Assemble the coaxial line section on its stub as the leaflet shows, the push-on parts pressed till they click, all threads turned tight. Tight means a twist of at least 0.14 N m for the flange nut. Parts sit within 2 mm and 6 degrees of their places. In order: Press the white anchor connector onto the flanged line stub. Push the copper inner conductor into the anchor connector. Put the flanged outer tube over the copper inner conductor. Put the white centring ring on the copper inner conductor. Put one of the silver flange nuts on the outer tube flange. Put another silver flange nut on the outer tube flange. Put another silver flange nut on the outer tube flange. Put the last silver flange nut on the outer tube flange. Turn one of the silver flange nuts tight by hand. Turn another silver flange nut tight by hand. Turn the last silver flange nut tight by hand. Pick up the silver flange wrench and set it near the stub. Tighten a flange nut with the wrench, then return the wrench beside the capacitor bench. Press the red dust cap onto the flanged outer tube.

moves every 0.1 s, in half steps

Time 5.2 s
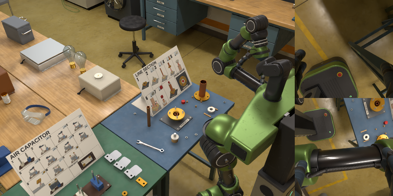C542 R622723537485599503446489583126t500425646i512574647m488574647e601742582 L499878436488599506480491598126t500575645i512426647m488426647e592829440

R501500498 L501500498
L509496492
L520492481
L537484467
R503498497 L551478455
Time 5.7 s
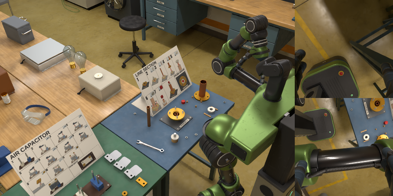C542 R622723537485599503446489583126t500425646i512574647m488574647e601743582 L504876432487599507480491598126t500575645i512426647m488426647e593828443

L554478452
L547480456
L532486470
hold
hold
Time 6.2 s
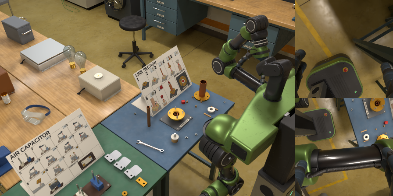C542 R622723537485599503446489583126t500425646i512574647m488574647e601742582 L511873425487599507480491598126t500575645i512426647m488426647e594826450

hold
L501500498
hold
hold
L501500496
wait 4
R501494498 L501494498
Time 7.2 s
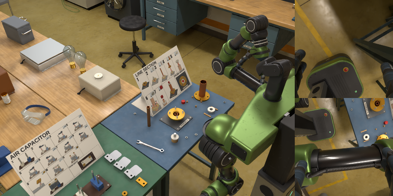C542 R622723537485599503446489583126t500425646i512574647m488574647e601742582 L511873425488599506480491598126t500575645i512426647m488426647e594826450

R501488498e500490500 L501488498e500488500
R501478498e500480500 L501478498e500476500
R502468499e500470500 L501468498e500464500
R503460497e500462500 L502460499e500458500
R503452497e500454500 L502452499e500454500
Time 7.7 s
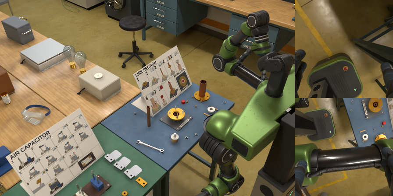C542 R622716537485599503446489583126t500425646i512574647m488574647e601737582 L511866425488599506480491598126t500575645i512426647m488426647e594821450

R501444498e500446500 L501444498e500452500
R501438498e500440500 L501438498e499450498
R501440498e500442500 L501440498e499450498
R501444496e500448500 L501446498e500450500
R501450496e500452500 L500450500e500450500
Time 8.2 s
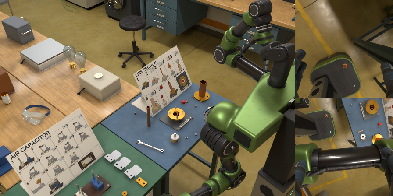C542 R622703537485599503446489583126t500425646i512574647m488574647e601724583 L511853425488599506480491598126t500575645i512426647m488426647e594810450

R501450498e500452500 L500450500e500450500
R501450498e500452500 L501448498e500450500
R502450499e500452500 L502450499e500450500
R503450497e500450500 L501450498e500450500
R503450497e500452500 L501452498e500450500
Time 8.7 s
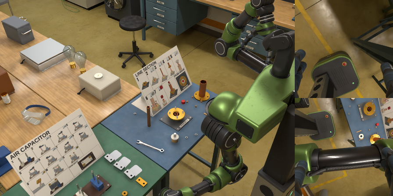C542 R622692537485599503446489583126t500425646i512574647m488574647e601713583 L511842425488599506480491598126t500575645i512426647m488426647e594799450

R501448498e500450500 L501450498e500450500
R501450498e500452500 L501450498e500450500
R501452498e498454499 L502450499e500450500
R501450496e500452500 L502450499e500450500
R501450496e500452500 L501450498e500450500
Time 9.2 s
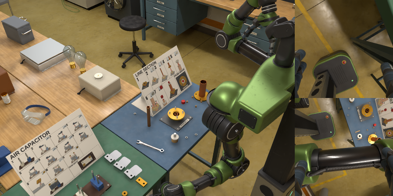C542 R622681537485599503446489583126t500425646i512574647m488574647e601702583 L511831425488599506480491598126t500575645i512426647m488426647e594787450

R501446496e500450500 L501448498e501450498
R502450499e500452500 L501450498e501450498
R502448499e500452500 L501450498e500450500
R502448499e500452500 L501450498e500450500
R501452496e498454499 L501452498e500450500
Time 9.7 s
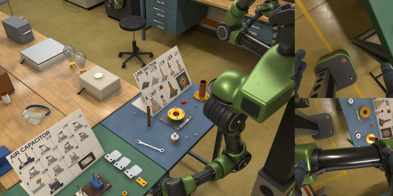C542 R622669537485599503446489583126t500425646i512574647m488574647e601690583 L511819425488599506480491598126t500575645i512426647m488426647e594776450

R501452496e498454499 L501452498e500450500
R501450496e498452499 L501450498e500450500
R501446496e500450500 L502446499e500450500
R501450498e500452500 L502450499e502450501
R502450499e500452500 L502450499e500450500
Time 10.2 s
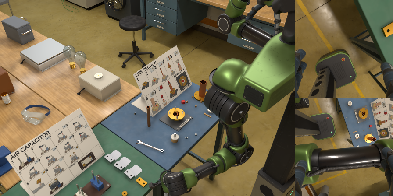C542 R622658537485599503446489583126t500425646i512574647m488574647e601679583 L511808425488599506480491598126t500575645i512426647m488426647e594765450

R502450499e500454500 L501452498e501450498
R503450497e500452500 L501450498e501450498
R501452496e498454499 L501452498e501450498
R501458496e498460499 L501456498e500450500
R501464496e500468500 L501464498e502452501
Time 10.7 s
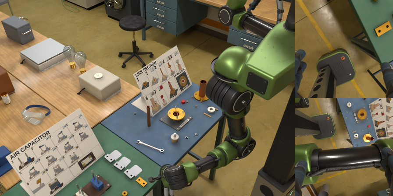C542 R622648537485599503446489583126t500425646i512574647m488574647e601668583 L511798425488599506480491598126t500575645i512426647m488426647e594753450

R501474496 L501474498e502464501
R501482498 L501484498e502480501
hold
hold
hold
R503498497
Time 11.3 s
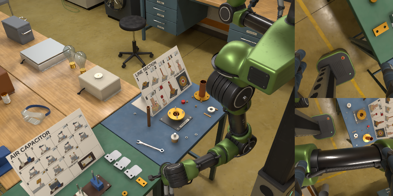C542 R622645537485599503446489583126t500425646i512574647m488574647e601665582 L511795425488599506480491598126t500575645i512426647m488426647e594748450

B502494504
B506481513
B511467522
B515457528
B517453531
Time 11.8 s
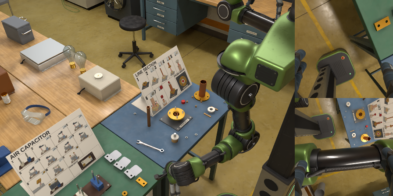C542 R623645546485599503441489580126t500425646i512574647m488574647e601665593 L519795428488599506474491596126t500575645i512426647m488426647e601748460

B516454531
B513460527
B509472520
L494504484 B505488510
hold
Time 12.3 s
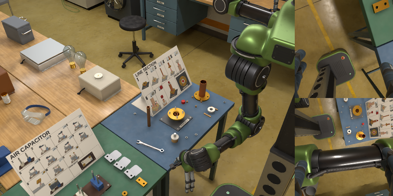C542 R626645567484599500434490575126t500425646i512574647m488574647e596664606 L533795439486599504466492594126t500575645i512426647m488426647e609749475

hold
hold
hold
hold
hold
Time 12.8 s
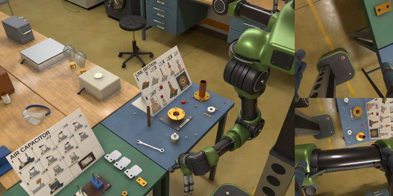C542 R625645564485599501434489575126t500425646i512574647m488574647e598665606 L532795437487599505466491594126t500575645i512426647m488426647e610748475

hold
hold
hold
hold
hold
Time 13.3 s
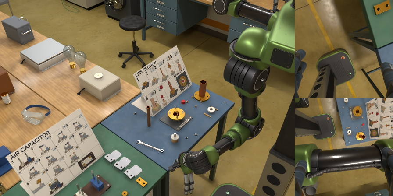C542 R625645564485599501434489575126t500425646i512574647m488574647e598664607 L532795437487599505466491594126t500575645i512426647m488426647e610748475

R506488502490502493500 L495500511502506499500t500497500i500503500m500503500
R507476504476502482500 L484504524505512497500t500489500i500511500m500511500
R510462503459504469500 L470506543507522498500t500488500i500512500m500512500
R510456501446506457500 L459510559507530498500t500489500i500511500m500511500
R510450501436506449500 L453510578502536499500t500489500i500511500m500511500
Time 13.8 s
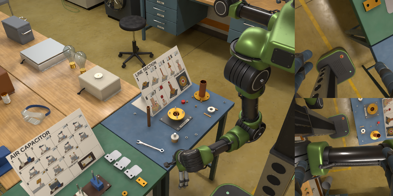C542 R627639565501598479437517576126t500425646i512574647m488574647e600670608 L527796444489599509477489597107t500563646i512439647m488439647e609750469

R507448504430506447500 L455510593498540501500t500489500i500511500m500511500
R505446510426506446500 L464508606496540505500t500489500i500511500m500511500
R503448518426506446500 L471504615495540511500t500489500i500511500m500511500
R500448529424504448500 L484500621497538516500t500489500i500511500m500511500
R493450538424504448500 L494498622499536518500t500494500i500505500m500505500
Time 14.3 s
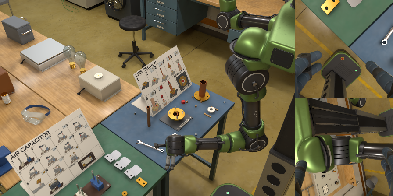C542 R628627567535564431460576550126t500425646i512574647m488574647e607690607 L518798468488599508508493599074t500546646i512455647m488455647e609751456

R485454548424504448500 L505496621502534520500t500493499i500505499m500505499
R481458557424504448500 L511492621504534520500t500498500i500503500m500503500
R475466570423502450500 L516490620506532521500t500494500i500505500m500505500
R469474581423502451500 L520486619506532521500t500484498i500513499m500513499
R464486591423502451500 L527486619508530521500t500496500i500503500m500503500
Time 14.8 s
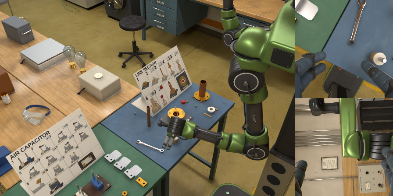C542 R623616581546497411498600495126t500425646i512574647m488574647e617714600 L520797496476596514534495594055t500536645i512463646m488463646e609751445

R461496601422502453500 L529484618508530521500t500503500i500499500m500499500
R461510607424502456500 L532484616510528522500
R461524609425502458500 L534482617511528520500i500497500m500497500
R463538608429500460500 L536480615511526520500t500502500
R466548605430500462500 L537480614513526521500
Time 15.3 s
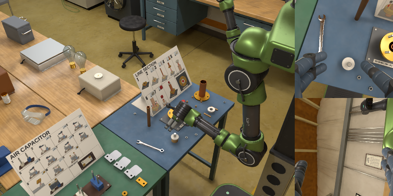C542 R614617606532434432529576441126t500425646i512574647m488574647e629734586 L527793523465590525554497584059t500539645i512463646m488463646e602752438

R470558600433500465500 L536480609513522521500
R473566594437500468500 L534482602511520518500
R477574591440500471500 L528484582510516516500
R480582586442502472500 L521488561507512512500
R482588580441502474500 L513492533
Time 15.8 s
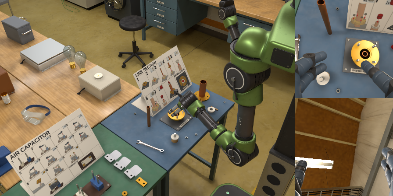C542 R607632629511404473543529414126t500425646i512574647m488574647e640745570 L533789545458583536566500575059t500539645i512462646m488462646e593753440

R486594575443502474500 L506496514503504503500
R488598567445500475500
R493602563446500477500
R495606557446500477500
R499610552448502480500
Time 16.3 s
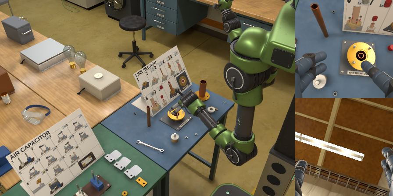C542 R603655647492402516543482412126t500425646i512574647m488574647e648752556 L534789547457582538567500574059t500539645i512462646m488462646e593753440

R503612547449502480500
R506614542449502480500
R508616536449500482500
R510616530448500484500
R513618525450500487500
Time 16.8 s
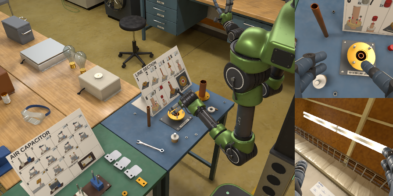C542 R604682657478418553537443426126t500425646i512574647m488574647e655754544 L534789547457582538567500574059t500539645i512462646m488462646e593753440

R514618521450500487500
R516620517449500489500
R517620512448500491500
R519620506447500494500
R518620501444498498500
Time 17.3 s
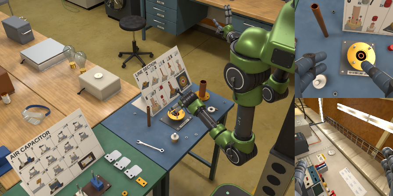C542 R607710662473447580531416455126t500425646i512574647m488574647e659755534 L534789547457582538567500574059t500539645i512462646m488462646e593753440

R518620495443498502500
R517620493442498505500
R515620486439498509500
R512618481435498514500
R506616473430498518500
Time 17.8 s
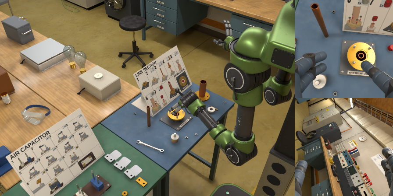C542 R610739661472487595536407498126t500425646i512574647m488574647e660754530 L534789547457582538567500574059t500539645i512462646m488462646e593753440

R500614466427498522500
R492610456423498527500
R486604443418496529500
R480592429415496531500
R477580418415496531500
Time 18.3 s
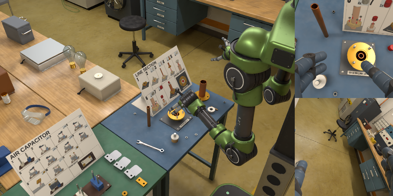C542 R608765650468538587553431550126t500425646i512574647m488574647e660755531 L534789547457582538567500574059t500539645i512462646m488462646e593753440

R476568407418494529500
R478558399420494530500
R482546394427494526500
R487536398437496523500
R491526414451498518500
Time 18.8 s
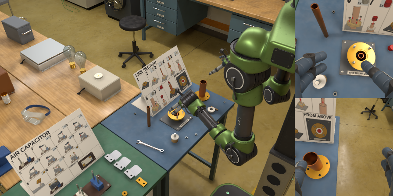C542 R603779627453572551560483578126t500425646i512574647m488574647e660755530 L534789547457582538567500574059t500539645i512462646m488462646e593753440

R495516434465498512500
R498510460479498506500
R499504481491500503500
R502500494
hold
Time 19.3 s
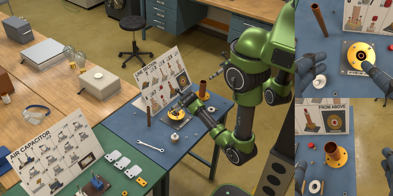C542 R602782618449577539560500580126t500425646i512574647m488574647e660754528 L534789547457582538567500574059t500539645i512462646m488462646e593753441

hold
hold
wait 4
L501506490497498495500
R503496497 L499516481493496489500
L497528470487492481500
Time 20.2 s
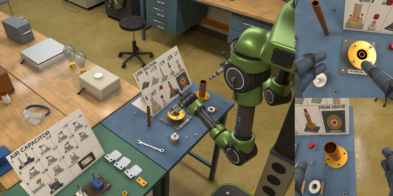C542 R603782618449577539560500580126t500425646i512574647m488574647e660754528 L534790546459584536566500575059t500539645i512462646m488462646e593754441

R501498496 L495538461482492476500
L493546454479490473500
L492550450476490470500
L493552448476488468500
L492554445474488467500
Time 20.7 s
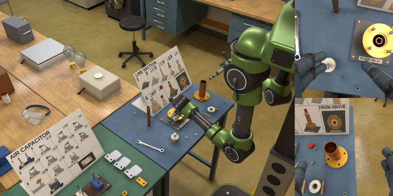C542 R602781618449577539560500580126t500425646i512574647m488574647e660754528 L533801536477595520560498580059t500539645i512462646m488462646e591754445

L493554448474488467500
L494552452476488470500
L496556463478490475500
L497560474483494480500
L498560485
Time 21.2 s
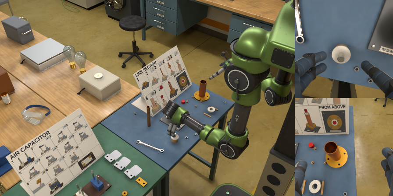C542 R603781618449577539560500580126t500425646i512574647m488574647e660754528 L532814526498600502553500585059t500539645i512462646m488462646e587755451

L500556492495498494500
L501544496
R502498499 L501532498
L501516498
hold
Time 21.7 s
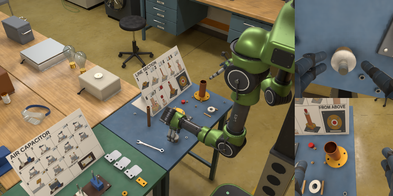C542 R603781618449577539560500580126t500425646i512574647m488574647e660754528 L532824525500600499552500585059t500539645i512462646m488462646e585755452

hold
L501500498t500496500i500504500m500504500
Lt500495500i500505500m500505500
Lt500495500i500505500m500505500
Lt500495500i500505500m500505500
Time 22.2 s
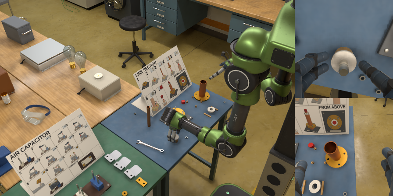C542 R603781618449577539560500580126t500425646i512574647m488574647e660754528 L532824525500600500552500585050t500534645i512467646m488467646e585755452

Lt500495500i500505500m500505500
Lt500495500i500505500m500505500
Lt500495500i500505500m500505500
Lt500495500i500505500m500505500
Lt500499500i500505500m500505500
Lt500499500i500501500m500501500
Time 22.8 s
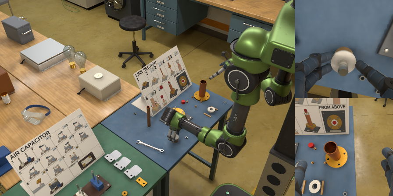C542 R603781618449577539560500580126t500425646i512574647m488574647e660754528 L532824525500600500552500585038t500529646i512472647m488473647e585755452

Lt500494498i500504499m500503499
Lt500488497i500507498m500506498
Lt500485495i500510497m500509497
Lt500487496
Li500511497m500510497
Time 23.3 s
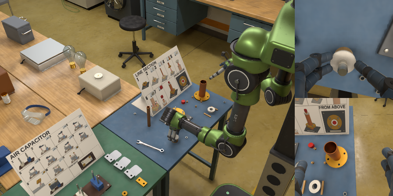C542 R603781618449577539560500580126t500425646i512574647m488574647e660754528 L532824525500600500552500585036t500526645i512473647m488474646e585755452

Lt500488497m500510498
hold
hold
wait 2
L502498501
hold
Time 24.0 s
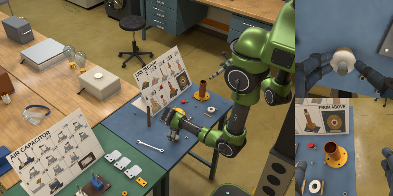C542 R603781618449577539560500580126t500425646i512574647m488574647e660754528 L532824525500600500552500585036t500526645i512473646m488474646e585755452

hold
hold
L501484498
L501466498
L500444500
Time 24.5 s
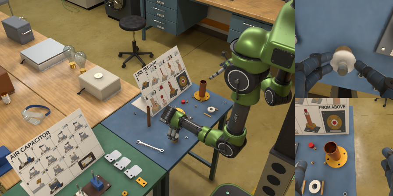C542 R603781618449577539560500580126t500425646i512574647m488574647e660754528 L532820525500600500552500585036t500526645i512473647m488474646e585755452

L502432509500502500500
L502430540499506502500
L502438576499512502500
L502450605499514502500
L505462621499516502500
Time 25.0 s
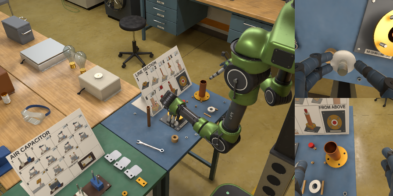C542 R603781618449577539560500580126t500425646i512574647m488574647e660754528 L532807539499600499558501581036t500526645i512473646m488474646e580754458

L512470627499516502500
L519478625499514502500
L524492614500512500500
L529508597502510499500
L523528563
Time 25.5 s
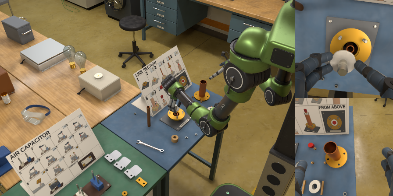C542 R603781618449577539560500580126t500425646i512574647m488574647e660754528 L536805565498600498566502575036t500526645i512473646m488474646e570750477

L512540529502504499500
L503532505
hold
L499502496
hold
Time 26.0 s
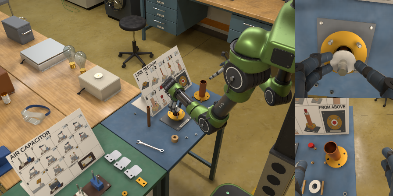C542 R603781618449577539560500580126t500425646i512574647m488574647e660754528 L537810567499600499567502574036t500526645i512473647m488474646e569749480

hold
hold
L501500498
L501506498
L501512496
L501516496
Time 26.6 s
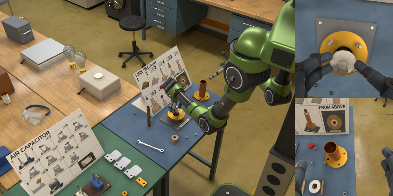C542 R603781618449577539560500580126t500425646i512574647m488574647e660754528 L537812567499600499567502574036t500526645i512473646m488474646e569749480

L501518496
L501518498
L501516498
L501512498
hold
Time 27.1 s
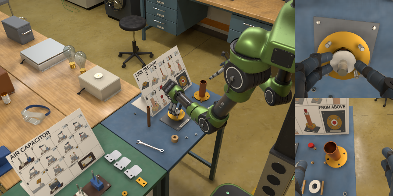C542 R603781618449577539560500580126t500425646i512574647m488574647e660754528 L537815568499600499567501574036t500526645i512473646m488474646e569749480

hold
hold
Lt500494499i500506499m500505499
Lt500499500i500501500m500501500
Lt500501500i500498500m500498500
Lt500503500i500497500m500497500
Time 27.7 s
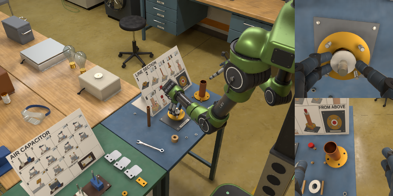C542 R603781618449577539560500580126t500425646i512574647m488574647e660754528 L537815568499600499567501574039t500528645i512471647m488472647e569749480

Lt500504500i500496500m500496500
hold
Lm500497500
Lt500502500
L503492497
L501482498m500499500
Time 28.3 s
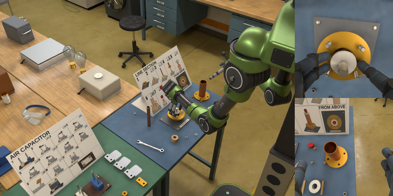C542 R603781618449577539560500580126t500425646i512574647m488574647e660754528 L537816567499600499567502574047t500532645i512468647m488468647e569749480

L501478498t500492500i500508500m500508500
Lt500489500i500512500m500512500
Lt500489500i500512500m500512500
Lt500493500
Lt500494499i500506499m500504499
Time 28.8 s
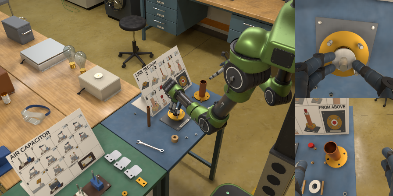C542 R603781618449577539560500580126t500425646i512574647m488574647e660754528 L537813567499600499567502574027t500522645i512477647m488479647e569749480

Lt500495498i500506498m500504498
L502504499t500495498m500504498
L502512499t500494498i500506498m500505498
L501520498t500493498i500507498m500506498
L501524498i500508497
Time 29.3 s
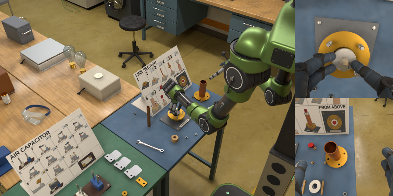C542 R603781618449577539560500580126t500425646i512574647m488574647e660754528 L537815567498600499567502574025t500521645i512478647m488479646e569749480

L501522498t500492497i500509497m500507498
L503522497
L501526496500500500500t500490497i500510498m500509498
L501528498i500511497m500510497
L501524498t500489496i500512497
